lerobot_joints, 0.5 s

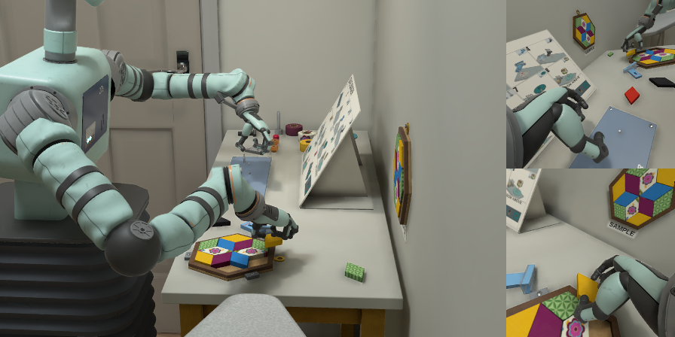R joints 49 44 -55 113 54 -71 98, 474 -41 40, -9 44 -90, 99 9 -5, 20, tips 14 17 91, 14 61 92, 6 37 56. L joints 1 71 5 107 125 -75 7, 395 360 94, -20 -37 -91, -87 49 0, 31, tips 13 -9 91, 13 -69 91, 5 -37 62. Torso joints 246. Base. Camera 562 -1456 705, -9 94 -34, 100 8 -2
{"right_j1.pos": 48.8, "right_j2.pos": 43.6, "right_j3.pos": -55.1, "right_j4.pos": 112.8, "right_j5.pos": 54.5, "right_j6.pos": -70.9, "right_j7.pos": 98.4, "right_grip.pos": 25, "right_thumb_x.pos": 14.1, "right_thumb_y.pos": 16.6, "right_thumb_z.pos": 90.6, "right_index_x.pos": 13.9, "right_index_y.pos": 61.1, "right_index_z.pos": 91.8, "right_middle_x.pos": 5.6, "right_middle_y.pos": 36.8, "right_middle_z.pos": 56.0, "left_j1.pos": 0.6, "left_j2.pos": 70.5, "left_j3.pos": 5.1, "left_j4.pos": 106.7, "left_j5.pos": 124.6, "left_j6.pos": -74.8, "left_j7.pos": 7.5, "left_grip.pos": 39, "left_thumb_x.pos": 12.8, "left_thumb_y.pos": -9.0, "left_thumb_z.pos": 91.0, "left_index_x.pos": 12.8, "left_index_y.pos": -69.4, "left_index_z.pos": 91.1, "left_middle_x.pos": 5.1, "left_middle_y.pos": -36.6, "left_middle_z.pos": 62.1, "t1.pos": 245.5, "forward.pos": 0.0, "left.pos": 0.0, "turn_left.pos": 0.0}

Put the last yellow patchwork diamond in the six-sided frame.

{"right_j1.pos": 41.9, "right_j2.pos": 50.4, "right_j3.pos": -52.9, "right_j4.pos": 120.4, "right_j5.pos": 52.8, "right_j6.pos": -72.9, "right_j7.pos": 104.7, "right_grip.pos": 6, "right_thumb_x.pos": 13.1, "right_thumb_y.pos": 19.6, "right_thumb_z.pos": 89.8, "right_index_x.pos": 14.1, "right_index_y.pos": 56.0, "right_index_z.pos": 90.8, "right_middle_x.pos": 5.6, "right_middle_y.pos": 38.1, "right_middle_z.pos": 53.2, "left_j1.pos": 0.7, "left_j2.pos": 70.5, "left_j3.pos": 5.0, "left_j4.pos": 106.5, "left_j5.pos": 124.6, "left_j6.pos": -74.8, "left_j7.pos": 7.5, "left_grip.pos": 39, "left_thumb_x.pos": 13.0, "left_thumb_y.pos": -8.9, "left_thumb_z.pos": 90.9, "left_index_x.pos": 12.8, "left_index_y.pos": -69.4, "left_index_z.pos": 91.1, "left_middle_x.pos": 5.2, "left_middle_y.pos": -36.6, "left_middle_z.pos": 62.2, "t1.pos": 245.5, "forward.pos": 0.0, "left.pos": 0.1, "turn_left.pos": 0.0}
